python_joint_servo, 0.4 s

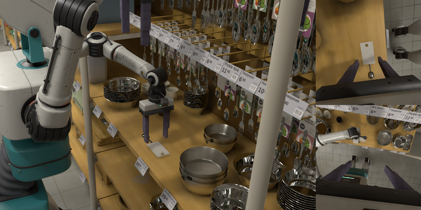R joints 167 12 -133 63 -19 115 -143, 346 -138 520, 0 0 -100, 0 -100 0, 128. L joints 98 5 -107 74 -78 76 -24, 495 -8 49, 0 0 -100, -100 0 0, 74. Torso joints 309. Camera -100 -1120 829, 42 79 -45, 88 -47 2
right.servo_j([2.918, 0.212, -2.324, 1.106, -0.338, 2.008, -2.495])
right.gripper.move(0.128)
left.servo_j([1.708, 0.092, -1.876, 1.293, -1.357, 1.333, -0.412])
left.gripper.move(0.074)
torso.move(0.309)

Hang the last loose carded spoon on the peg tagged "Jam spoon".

left.servo_j([1.669, 0.082, -1.895, 1.283, -1.384, 1.300, -0.416])
